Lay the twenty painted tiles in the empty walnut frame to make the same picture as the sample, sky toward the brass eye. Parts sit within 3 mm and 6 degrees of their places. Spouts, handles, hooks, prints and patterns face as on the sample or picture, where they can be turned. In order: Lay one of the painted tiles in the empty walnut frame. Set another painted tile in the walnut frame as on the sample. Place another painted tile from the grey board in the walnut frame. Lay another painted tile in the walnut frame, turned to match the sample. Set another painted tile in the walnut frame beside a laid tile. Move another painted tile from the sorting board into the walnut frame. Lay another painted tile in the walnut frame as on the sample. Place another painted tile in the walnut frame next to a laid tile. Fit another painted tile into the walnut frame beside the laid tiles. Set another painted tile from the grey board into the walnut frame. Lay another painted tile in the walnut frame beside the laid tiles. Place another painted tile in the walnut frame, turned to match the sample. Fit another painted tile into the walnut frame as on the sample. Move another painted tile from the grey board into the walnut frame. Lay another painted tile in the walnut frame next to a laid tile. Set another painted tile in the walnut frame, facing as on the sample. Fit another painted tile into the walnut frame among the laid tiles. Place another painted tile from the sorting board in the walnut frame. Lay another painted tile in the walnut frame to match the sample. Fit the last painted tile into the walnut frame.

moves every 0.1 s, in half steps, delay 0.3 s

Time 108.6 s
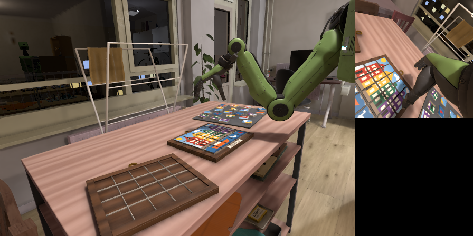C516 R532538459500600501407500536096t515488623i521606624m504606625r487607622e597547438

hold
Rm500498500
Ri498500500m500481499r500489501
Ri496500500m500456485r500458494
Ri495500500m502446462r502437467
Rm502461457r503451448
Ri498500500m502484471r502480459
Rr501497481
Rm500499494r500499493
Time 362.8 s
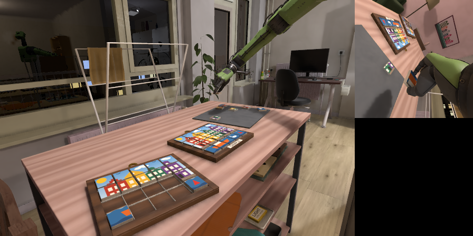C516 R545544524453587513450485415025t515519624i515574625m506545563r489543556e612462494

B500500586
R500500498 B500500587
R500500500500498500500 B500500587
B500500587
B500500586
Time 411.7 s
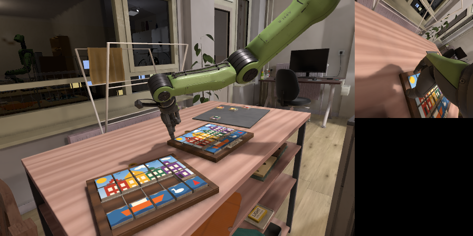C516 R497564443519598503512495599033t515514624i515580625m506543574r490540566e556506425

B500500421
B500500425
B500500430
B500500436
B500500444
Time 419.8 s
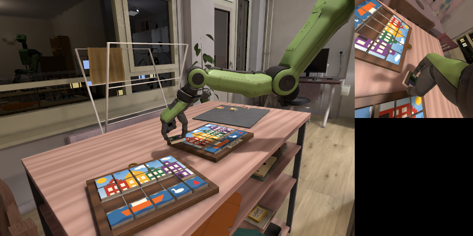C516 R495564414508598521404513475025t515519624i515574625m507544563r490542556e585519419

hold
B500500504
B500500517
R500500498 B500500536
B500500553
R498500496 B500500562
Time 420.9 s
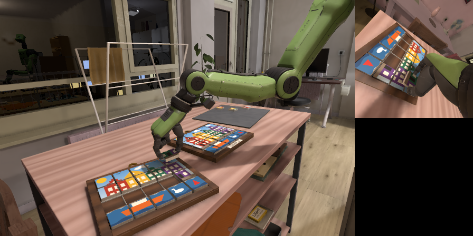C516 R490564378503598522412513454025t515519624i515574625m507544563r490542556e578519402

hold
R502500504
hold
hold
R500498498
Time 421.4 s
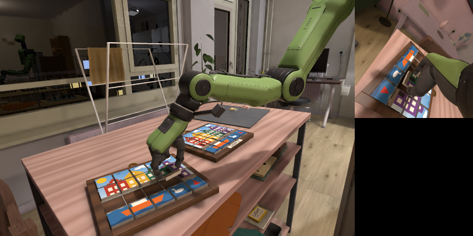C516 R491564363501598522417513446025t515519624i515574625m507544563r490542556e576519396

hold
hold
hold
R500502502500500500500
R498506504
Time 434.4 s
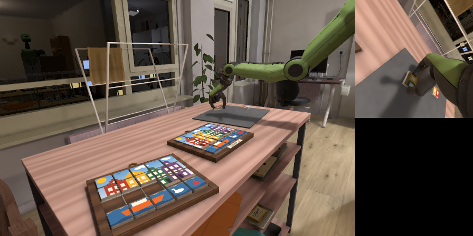C516 R545564514522597513411515543025t515519624i515574625m507545563r490542556e620512460

B500500579
B500500582
B500500584
B500500585
B500500585
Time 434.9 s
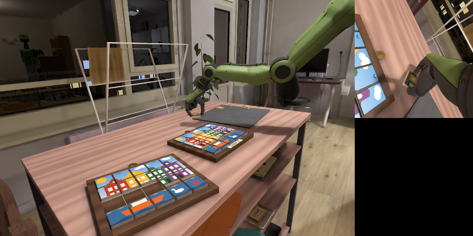C516 R510564477517597518402515516025t514519624i515574625m507545562r490543555e598512448

B500500585
B500500583
B500500581
B500500578
B500500574
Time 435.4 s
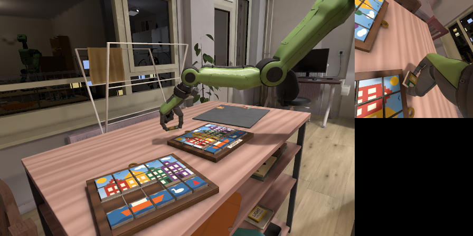C516 R487564429511597523402515485025t514519624i515574625m507545562r490543555e579512428

B500500569
B500500564
B500500558
B500500552
B500500545
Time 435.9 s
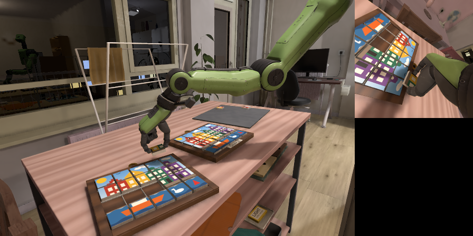C516 R479564388505597525409515462025t514519624i515574625m507545562r490543555e568512406

B500500537
R500500502 B500500529
B500500521
B500500513
R500498502
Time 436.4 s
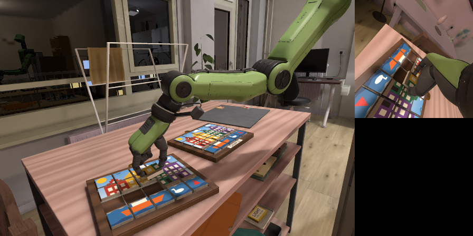C516 R480564361501597525416515449025t514519624i515574625m507545562r490543555e565512393

hold
hold
hold
hold
R500502502
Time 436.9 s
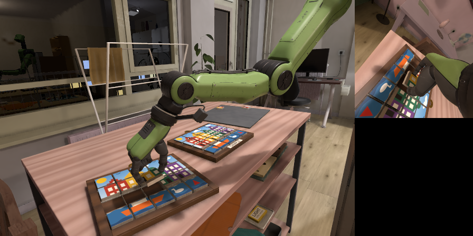C516 R480564357501597525417515447025t514519624i515574625m507545562r490543555e565512391

R498504504500502500500
R498512506
R498520504498504500500
R500526502
R500526502
R500520500
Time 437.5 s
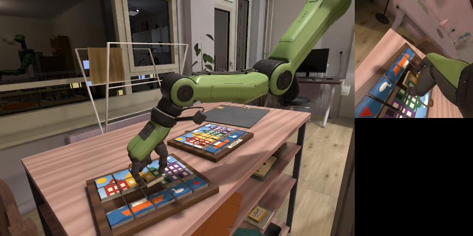C516 R480567358501597525416514448025t514519624i515574625m507545562r490543555e565512392

R500512498
hold
hold
R500500500
hold
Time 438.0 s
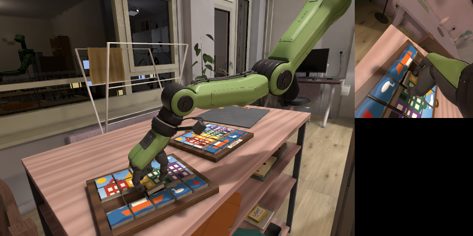C516 R480571358501597524416514448025t514519624i515574625m507545562r490543555e564512391

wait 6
Rt500506499i501494499
Rt501500500i500499500
Rt500498500i500502500
Rt500497500i500503500
Rt500497500i500504500
Rt500496500i500504500m500499503r500499502
Rm500498507r500499505
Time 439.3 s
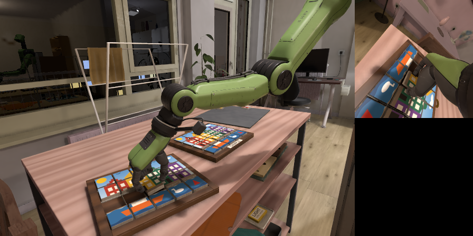C516 R480571358501597524416514448029t515517624i515576625m507545562r490543555e564512391

Rm500498507r500499506
Rm500500506r500499505
Rm500501505r500499505
Rr500498504
Rr500499503
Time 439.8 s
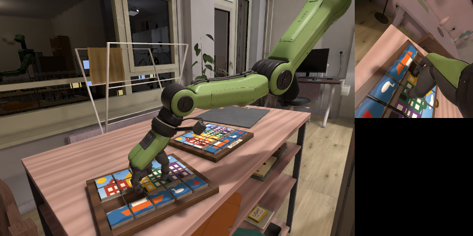C516 R480571358501597524416514448034t515513624i515580625m507543571r490541562e564512391

Rm500500501
R500494498
R502486498
R500476502
R499468510500504500500
R494466527498512502500
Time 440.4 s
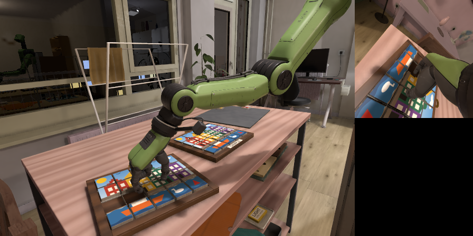C516 R480570358501597524416514448034t515513624i515580625m507544574r490540566e565512391

R492474549496522504500
R491484567494530504500
R490490581492536505500
R490490585492538507500
R495490589492538507500
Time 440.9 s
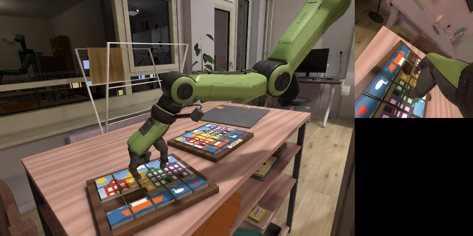C516 R479563366502597523410511458034t515513624i515580625m507544574r490540566e566514398

R497492588492538507500
R497492588492538507500
R499492590495538508500
R501492590495538508500
R503494590495538508500
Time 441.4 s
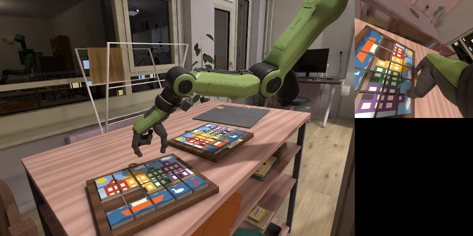C516 R477561388503599515400504491034t515513624i515580625m507544574r490540566e568516414

R503494590495538508500
R502496588495538508500
R502496588495538508500
R504498588495538508500
R504498588495538510500
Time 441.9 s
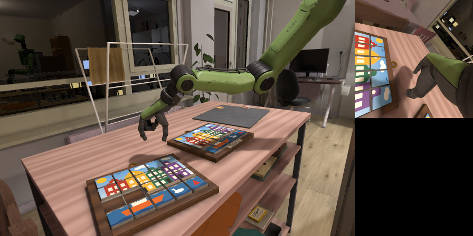C516 R477559411499600509404497526034t515513624i515580625m507544574r490540566e571515429

R504500588495538510500
R504500588495538510500
R506500586495538510500
R508502586497538510500
R508502588497538512500
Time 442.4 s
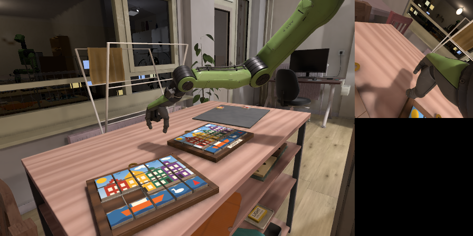C516 R478559436492600504421491561034t515513624i515580625m507544574r490540566e573511442

R510504585497538512500
R512504583497538512500
R512504583497538512500
R514506581497538514500
R518506579497536514500
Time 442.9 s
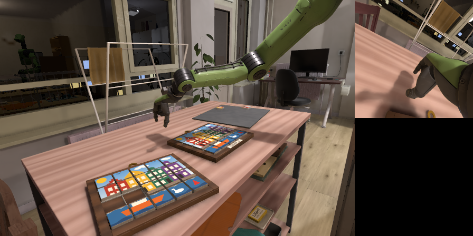C516 R479560456484599505445487583034t515513624i515580625m507544574r490540566e574506450

R520506579497536514500
R522508579497536514500
R524508576497536514500
R525506572499534514500
R522506557499530512500
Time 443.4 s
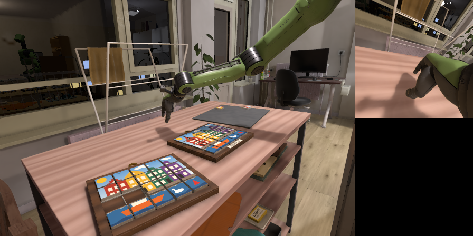C516 R483562478473596509478485596034t515513624i515580625m507544574r490540566e574502455

R519504539499520510500
R510500521500512506500
R505498510
hold
hold
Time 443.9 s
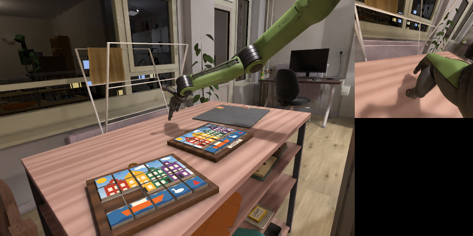C516 R488564493465593515504486599034t515513624i515580625m507544574r490540566e574501457

hold
B500500497
B500500487
B500500472
R502500502 B500500457
R504502504 B500500444
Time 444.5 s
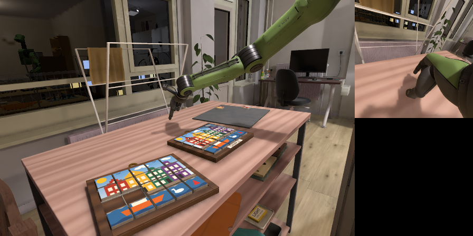C516 R490564496466593516507485599034t515513624i515580625m507544574r490540566e575501458

B500500435
R502500502 B500500429
B500500426
B500500425
B500500428
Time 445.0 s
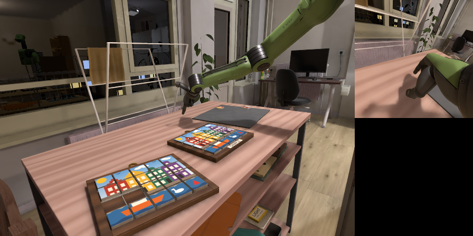C516 R514564523469593522524485596034t515513624i515580625m507544574r490540566e594501472

B500500435
B500500444
B500500456
R498498498 B500500469
R498498496 B500500484
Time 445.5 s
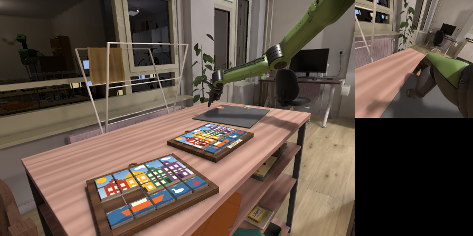C516 R556564554476593529548485586034t515513624i515580625m507544574r490540566e619501484

R496498496
hold
hold
hold
hold
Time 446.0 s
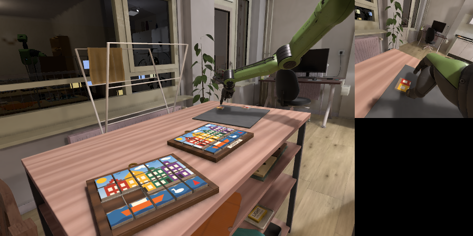C516 R570564561478593531555486582034t515513624i515580625m507544574r490540566e625501486

R495502508496502498500
R487506517492502497500
R480516522488502499500
R482528521484500501500
R489538515486498505500
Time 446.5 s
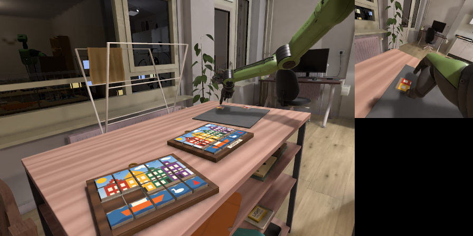C516 R569564562479593529555487582034t515513624i515580625m507544574r490540566e621500485

R496538506491496509500
R502532500497496508500
R504520500498496506500t500504500i500496500
R504510500t500512500i500489500
Rt501505500i501496500r500500499
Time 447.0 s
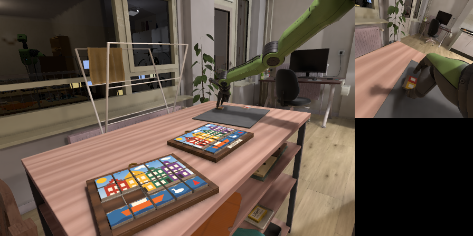C516 R565574565474595518554498584034t515513624i515580625m507544574r490540566e606497483

Rt501508499i501493499m500500497r500500497
Rt501511498i501490498
Rm500500497r500500497
Rt500511498i501488498m500500497r500500497
Rm500500497
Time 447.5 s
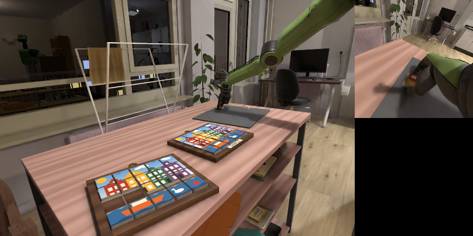C516 R566575565473595518553499585025t515519624i515575625m507544572r490540564e606497483

Rm500500497r500500497
Rm500500497
R502500502m500500497r500501497
hold
Rm500500497r500501498
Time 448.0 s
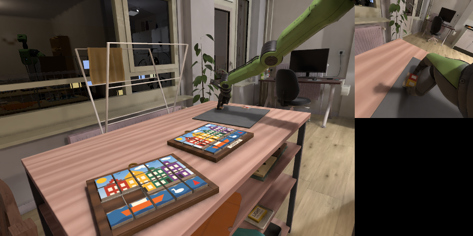C516 R566575565473595518553499585025t515519624i515574625m507544568r490540560e606497483

hold
hold
R500490498502502498500m500501499r500501499
R498478500502504494500
R500462504506502494500
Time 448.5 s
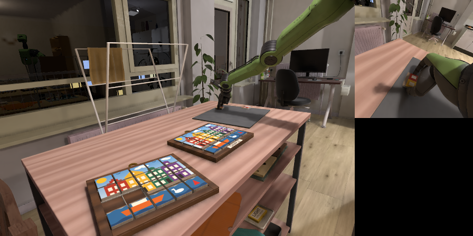C516 R566575566473595518553499585025t515519624i515574625m507544563r490542557e605496483

R503454508512500493500
R511462515516490497500
R518472525520482503500
R524484528521474507500
R528486528521468507500
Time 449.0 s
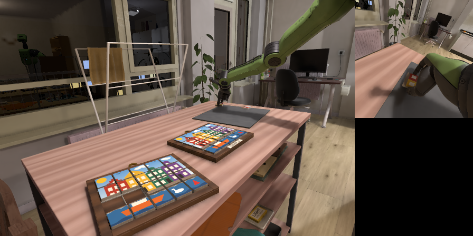C516 R567566568478594525552490585025t515519624i515574625m507545562r490543556e614498485

R532486522519464507500
R535484517515462507500
R539486513510462505500
R543484509504460504500
R544484505500460500500
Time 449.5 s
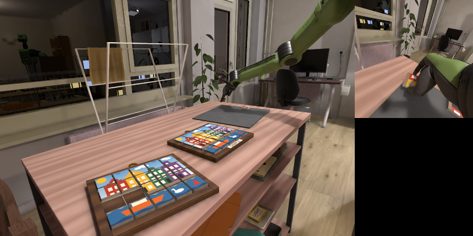C516 R574562575464588532527477594025t515519624i515574625m507545562r490543556e635495491

R546486501494462496500
R548488496490462495500
R548488492485464493500
R547488490483464491500
R547488486481466489500
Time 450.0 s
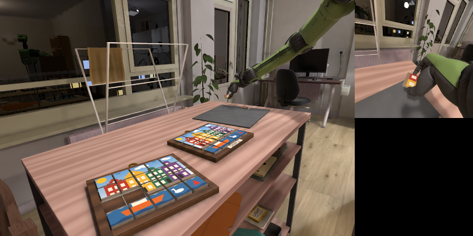C516 R584558575456588518496478597025t515519624i515574625m507545562r490543556e649480498

R551488482481468487500
R553490478481468485500
R558492472479468486500
R562492467479470486500
R566492465479470486500
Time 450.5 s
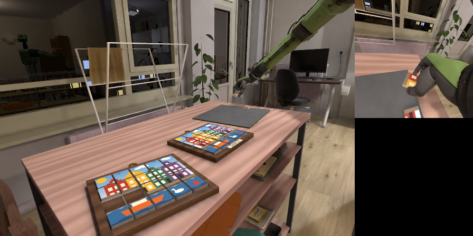C516 R597556571463592490464495593025t515519624i515574625m507545562r490543556e651468502

R563494463481472487500
R552496468485480489500
R534496477489488493500
R517496489494494496500
hold
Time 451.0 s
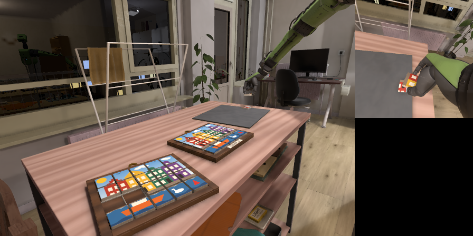C516 R614554562480592466442517579025t515519624i515574625m507545562r490543556e652464503

hold
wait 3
R498500498
hold
hold
hold
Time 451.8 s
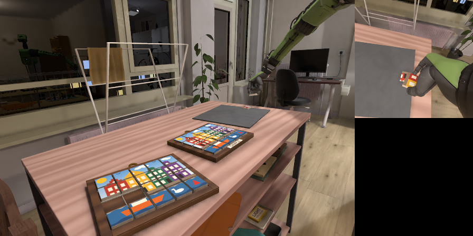C516 R618554560484591462439521576025t515519624i515574625m507545562r490543556e652464503

Rt502511498r500501500 B500500501
B500500506
B500500513
B500500521
B500500528
R498500498 B500500535
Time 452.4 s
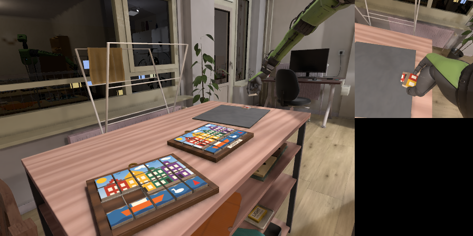C516 R615554559484591461438521575025t516519624i515574625m507545562r490543556e650464503

R498500498 B500500541
B500500547
R498498500 B500500553
R498498498 B500500559
R498498498 B500500563
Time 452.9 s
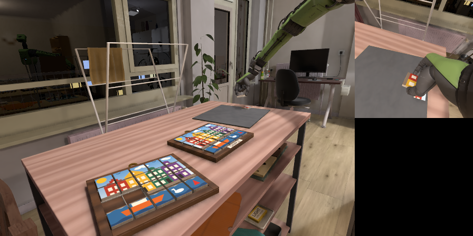C516 R587554551490591459427521565025t516519624i515574625m507545562r490543556e634464501

B500500568
B500500572
B500500576
Rt500511498 B500500579
R498500498 B500500582
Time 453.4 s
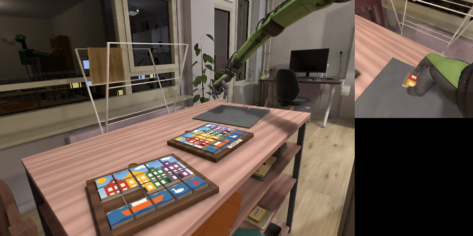C516 R551554532500591458415522547025t516519624i515574625m507545562r490543556e605464493

B500500584
R500498498 B500500586
B500500587
B500500587
B500500587
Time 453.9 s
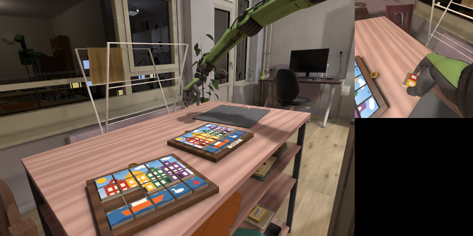C516 R509554494512591460404522520025t515519624i515574625m507545562r490543556e572464473

B500500586
B500500584
B500500582
B500500580
B500500577
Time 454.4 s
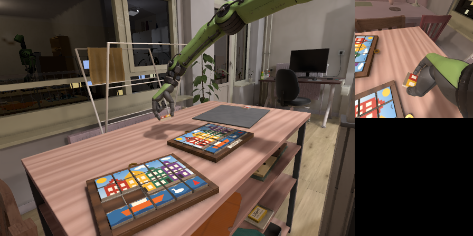C516 R480554444524591466403522489025t515519624i515574625m507545562r490543556e546464443

B500500572
B500500568
B500500564
B500500559
R500500502 B500500553
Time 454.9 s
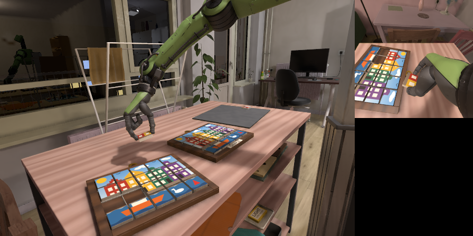C516 R468554394533591474410522463025t515519624i515574625m507545562r490543556e532464412

B500500547
B500500541
R500498502 B500500534
B500500527
B500500521
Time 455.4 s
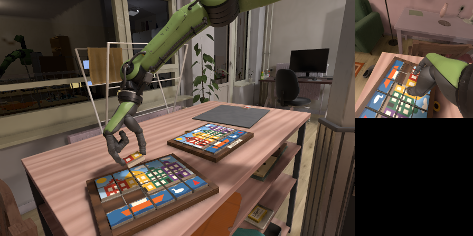C516 R469554358537591481418521446025t515519624i515574625m507545562r490543556e528464388

R500500502 B500500514
R500500504 B500500507
hold
hold
hold
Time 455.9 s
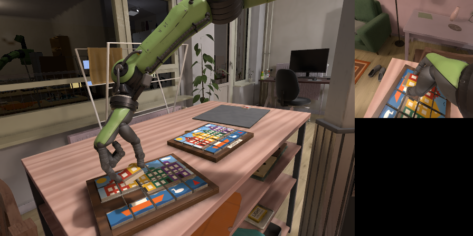C516 R470554346538591483422521441025t515519624i515574625m507545562r490543556e528464380

R500506500e500506500
R500520500e500522500
R500536500e500536500
R500544500e500544500
R500540500e500540500
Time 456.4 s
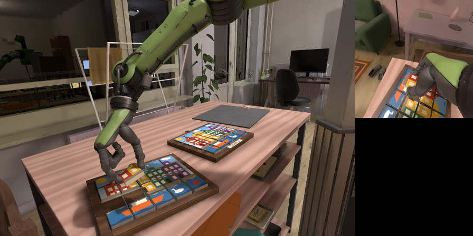C516 R470556346538591483422521441025t515519624i515574625m507545562r490543556e528466380

R500524500e500526500
hold
hold
hold
R502500498
